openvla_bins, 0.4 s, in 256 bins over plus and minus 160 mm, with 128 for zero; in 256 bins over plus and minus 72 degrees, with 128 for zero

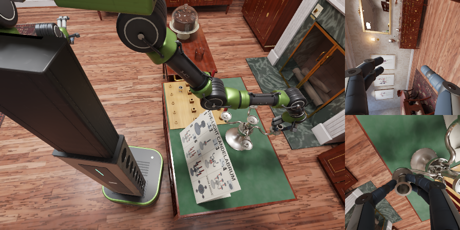R 554 68 914, -6 52 85, -97 -25 8, 19, tips 0 -20 144, 12 14 145, -12 20 146. L -573 -481 975, -12 -73 67, -1 67 74, 80, tips 0 49 146, 12 -48 147, -12 -48 147. Base. Camera 1817, 2 -53 -85

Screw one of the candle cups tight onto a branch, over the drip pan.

128 128 128 124 164 187 6 128 128 129 128 129 129 128 127 128 128 128 128 128 128 128 162 128 128 128 128 128 128 128 128 128 128 128 128
